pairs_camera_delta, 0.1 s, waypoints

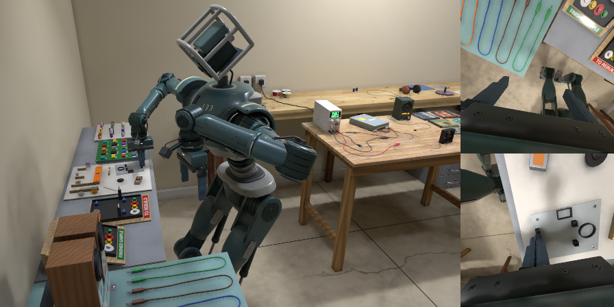R -401 45 1665, 0 91 41, -94 14 -32, 1. L -107 94 1057, 0 91 42, -49 -36 79, 110. Base. Camera 755, 0 -91 -41

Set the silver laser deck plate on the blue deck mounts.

R: position x=-4 y=-13 z=-23 rotation rx=-0.1 ry=-6.1 rz=-2.7 grip=-1 | L: position x=+0 y=+0 z=+0 rotation rx=-0.2 ry=-0.1 rz=+0.2 | base forward=+0 left=+0 turn_left=+0.0
